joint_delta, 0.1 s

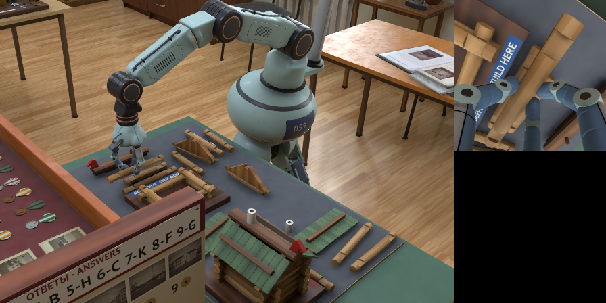R joints 87 62 54 10 64 86, 21 -676 87, 1 0 -100, -100 -5 -1, 17, tips 0 -22 147, 10 10 144, -10 10 144. Torso joints 272. Base. Camera 1205 -1325 965, -65 55 -53, 64 77 2

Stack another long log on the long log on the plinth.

R457462546509489537485t500510496i496494498m504494497 B500500500
